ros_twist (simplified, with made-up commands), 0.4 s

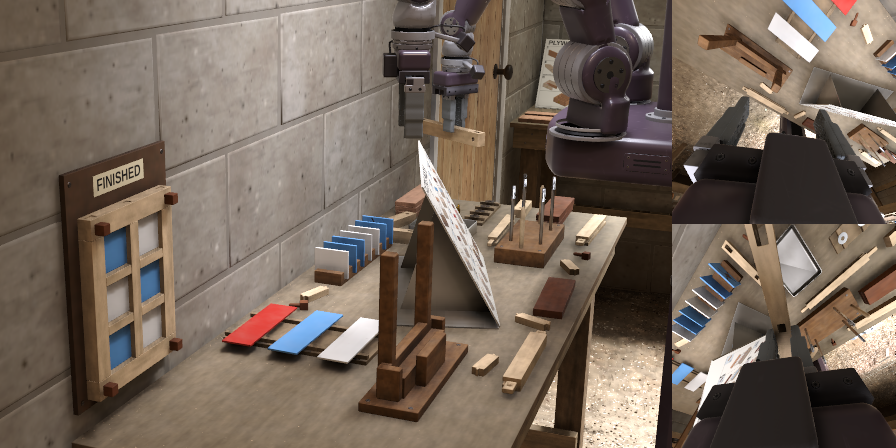R 421 -247 279, 0 -1 -100, -53 -85 1, 21. L 313 404 400, 0 0 -100, 40 -92 0, 94. Base. Camera -207 2009 710, 36 -89 -27, -93 -38 1

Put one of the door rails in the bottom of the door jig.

right_twist: {linear: {x: -0.061, y: 0.196, z: 0.112}, angular: {x: 0.00, y: 0.00, z: 1.05}}
right_gripper: {position: 0.013}
left_twist: {linear: {x: 0.000, y: 0.001, z: 0.000}, angular: {x: 0.00, y: 0.00, z: 0.00}}
left_gripper: {position: 0.094}
cmd_vel: {linear: {x: 0.000, y: 0.000}, angular: {z: 0.000}}
